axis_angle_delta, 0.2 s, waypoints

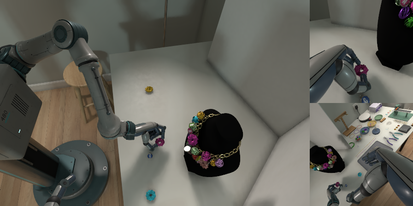R 470 -312 351, 37 69 -62, 61 -68 -40, 93, tips 15 -10 122, 21 103 119, 4 105 123, -13 105 119, -28 101 98. L 633 -72 37, 54 -47 -70, -66 -75 0, 11, tips 18 -25 104, 17 -70 105, 7 -33 75, -8 -29 68, -17 -31 60. Camera 594 -355 764, 3 55 -84, 100 -4 1

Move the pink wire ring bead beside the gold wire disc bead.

right position: 0.0 0.0 0.0; rotation: -0.93 0.08 -0.35 0.1
left position: -0.5 5.3 0.0; rotation: -0.44 -0.42 0.79 2.6; gripper: 0.0; thumb: 0.0 -0.5 -0.2; index: 0.1 0.6 -0.2; middle: 0.0 0.1 -0.3; ring: 0.0 0.0 -0.4; little: 0.0 0.0 -0.2
